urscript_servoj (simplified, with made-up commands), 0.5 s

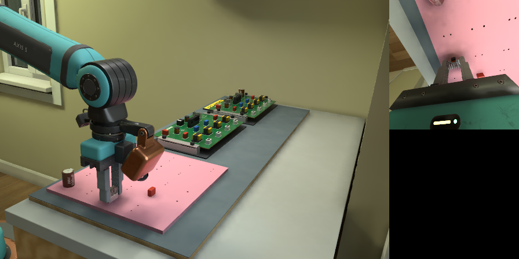R joints 11 -2 106 0 76 -3, 625 -109 39, 0 0 -100, 14 99 0, 27. Camera 975 -674 409, -29 90 -33, 95 32 5
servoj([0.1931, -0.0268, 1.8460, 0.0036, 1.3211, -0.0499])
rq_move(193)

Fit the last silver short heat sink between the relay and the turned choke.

servoj([0.1851, -0.0354, 1.8011, 0.0039, 1.3760, -0.0155])
rq_move(255)
